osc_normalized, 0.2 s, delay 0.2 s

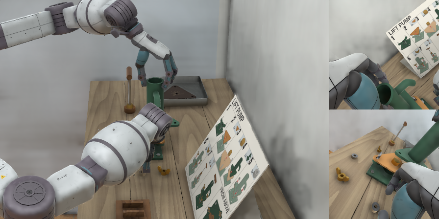R 753 -59 36, 1 4 -100, 4 100 4, 24, tips 24 27 133, 25 89 135, 9 54 93. L 794 112 252, 0 -1 -100, -98 21 0, 47, tips 22 -23 153, 34 -90 155, 8 -91 155. Base. Camera 671 -1567 944, 8 90 -43, 100 -9 1

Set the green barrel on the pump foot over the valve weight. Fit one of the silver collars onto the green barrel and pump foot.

[0.000, -0.002, -0.001, 0.000, 0.000, 0.000, 0.60, 0.000, 0.000, 0.000, 0.000, 0.000, 0.000, 0.000, 0.000, 0.000, -0.073, -0.030, -0.030, -0.003, 0.002, -0.009, 0.45, 0.000, 0.000, 0.000, 0.000, 0.000, 0.000, 0.000, 0.000, 0.000, 0.000, 0.000, 0.000]
